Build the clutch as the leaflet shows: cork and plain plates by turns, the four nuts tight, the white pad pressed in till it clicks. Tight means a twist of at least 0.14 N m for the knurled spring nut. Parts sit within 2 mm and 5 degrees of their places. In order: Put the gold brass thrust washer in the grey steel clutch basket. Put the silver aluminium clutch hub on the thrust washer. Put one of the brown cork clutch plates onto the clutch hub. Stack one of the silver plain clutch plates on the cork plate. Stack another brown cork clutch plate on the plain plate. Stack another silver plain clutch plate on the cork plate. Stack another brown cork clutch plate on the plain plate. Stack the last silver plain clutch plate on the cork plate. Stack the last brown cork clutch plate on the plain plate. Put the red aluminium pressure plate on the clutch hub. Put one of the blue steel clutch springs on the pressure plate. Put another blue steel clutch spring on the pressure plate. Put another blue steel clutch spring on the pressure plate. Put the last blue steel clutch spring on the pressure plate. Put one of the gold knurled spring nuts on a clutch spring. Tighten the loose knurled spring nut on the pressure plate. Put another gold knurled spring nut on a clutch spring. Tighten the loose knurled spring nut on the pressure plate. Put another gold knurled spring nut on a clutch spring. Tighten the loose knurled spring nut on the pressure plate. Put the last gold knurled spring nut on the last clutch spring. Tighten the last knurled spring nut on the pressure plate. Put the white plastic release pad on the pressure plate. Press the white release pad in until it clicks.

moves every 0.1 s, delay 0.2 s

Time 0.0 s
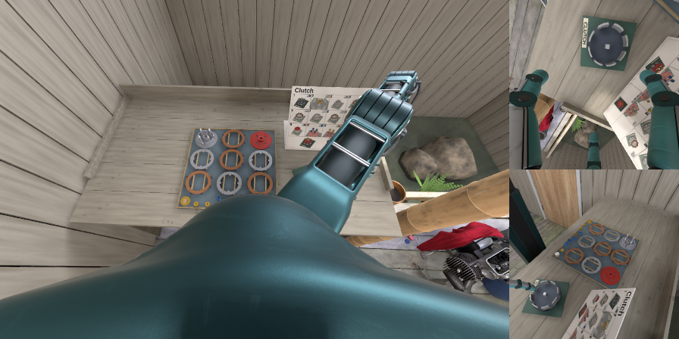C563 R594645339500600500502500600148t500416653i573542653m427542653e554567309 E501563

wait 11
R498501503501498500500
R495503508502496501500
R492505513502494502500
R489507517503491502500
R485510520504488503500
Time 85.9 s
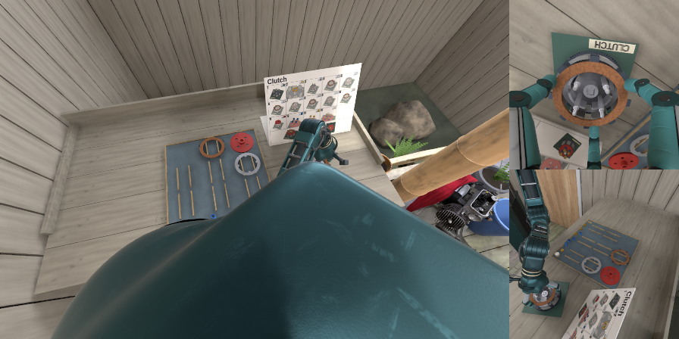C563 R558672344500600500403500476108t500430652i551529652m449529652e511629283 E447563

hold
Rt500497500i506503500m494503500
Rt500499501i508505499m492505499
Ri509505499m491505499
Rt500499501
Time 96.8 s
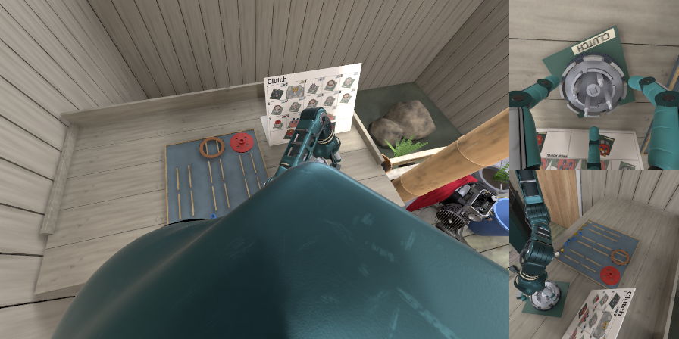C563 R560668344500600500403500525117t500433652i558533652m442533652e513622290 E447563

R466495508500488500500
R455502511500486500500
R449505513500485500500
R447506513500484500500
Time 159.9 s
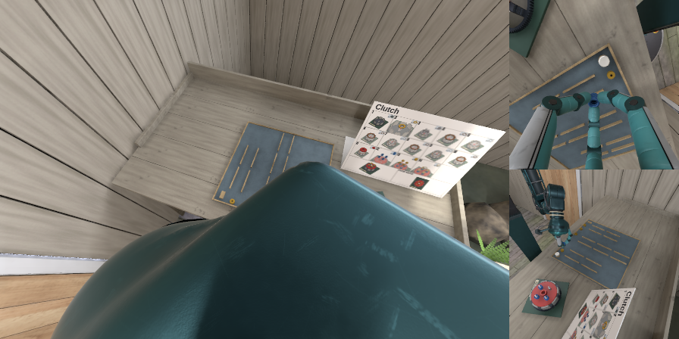C563 R550660298500600500402500480014t500485651i513508652m486508652e499642253 E447563

R546501502i495494497m505494497
R553501502i495494497m505494497
R555501502i495494497m505494497
R556501502i495494497m505494497
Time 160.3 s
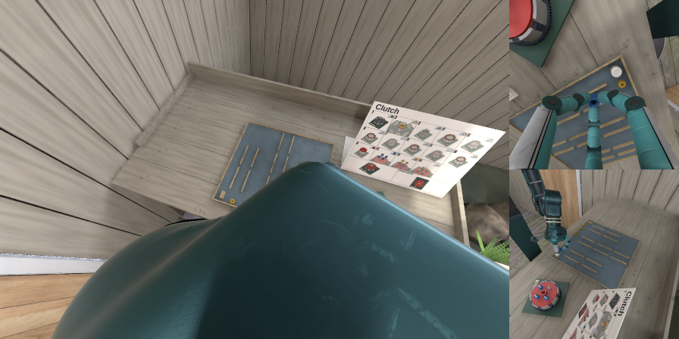C563 R563661298500600500402500480014t500485651i513508652m486508652e507640257 E447563

R556501502500499499500i495494497m505494497
R555501502i495494497m505494497
R553501502i495494497m505494497
R545501502i495494497m505494497
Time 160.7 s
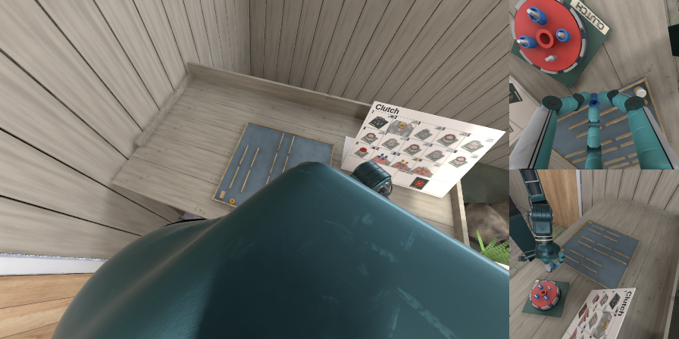C563 R587661299499600500402499480014t500485651i513508652m486508652e522633263 E447563

R533500502i495494497m505494497
R519500501i495494497m505494497
Ri495494497m505494497
Ri495494497m505494497
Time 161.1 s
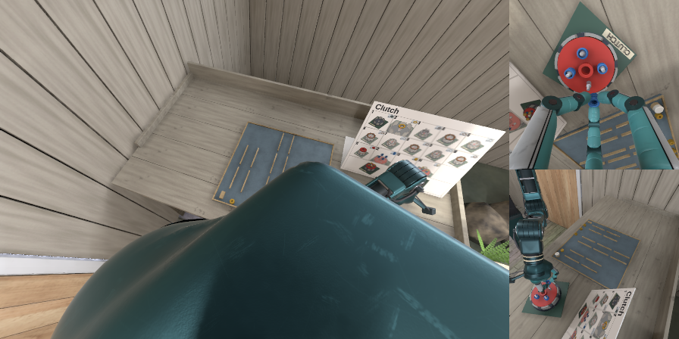C563 R606662300499600500402499480014t500485651i513508652m486508652e535625266 E447563

Ri495494497m505494497
Ri495494497m505494497
R500503500i495494497m505494497
R501509500i495494497m505494497
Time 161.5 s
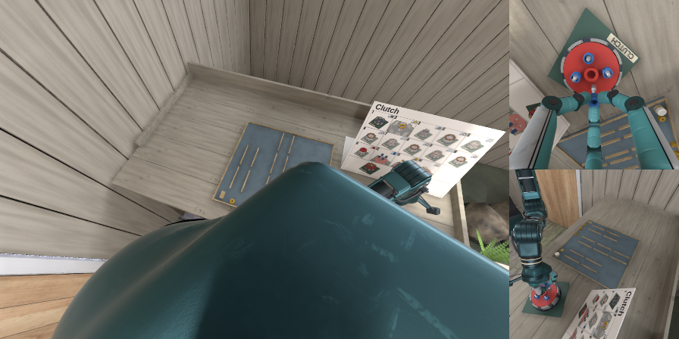C563 R608662300500600500402500480014t500485651i513508652m486508652e536624266 E447563

R500513499i495494497m505494497
R500513499i495494497m505494497
R500512500i495494497m505494497
R500511500i495494497m505494497
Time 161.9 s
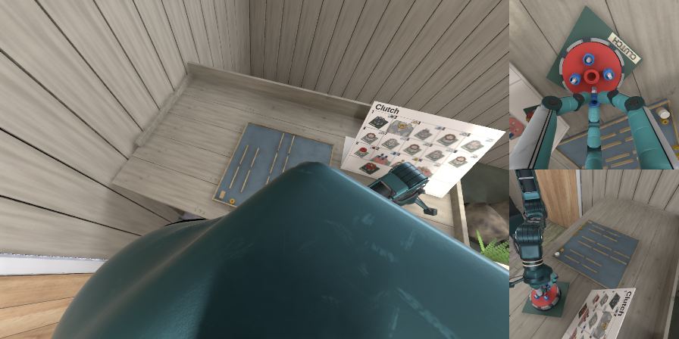C563 R608665300500600500402500480014t500485651i513508652m486508652e535625266 E447563

R500507500i495494498m505494497
R500503500i495494498m505494497
Ri495494497m505494497
Ri495494497m505494497
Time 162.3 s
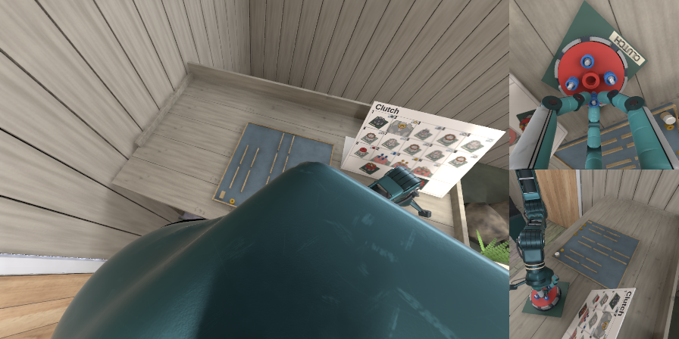C563 R609670300500600500402500480014t500485651i513508652m486508652e535625265 E447563

Ri495494497m505494497
Rt500503499i498497499m502497499
Rt500499500i501500500m499500500
hold
Rt500498500i501501500m499501500
